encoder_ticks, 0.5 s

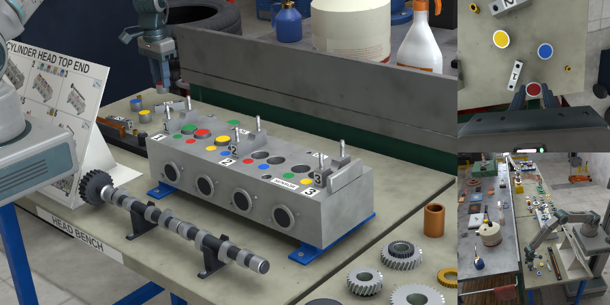R joints -19 61 1 72 -2 47 26, 658 217 69, 1 0 -100, 8 100 0, 32. Torso joints 601. Base. Camera -470 -1262 712, 61 67 -43, 71 -70 -9
1830,2743,2064,2864,2029,2578,2339,32,601,0,0,2048

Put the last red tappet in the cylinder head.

1924,2577,2044,3099,2057,2513,2394,27,602,0,0,2048
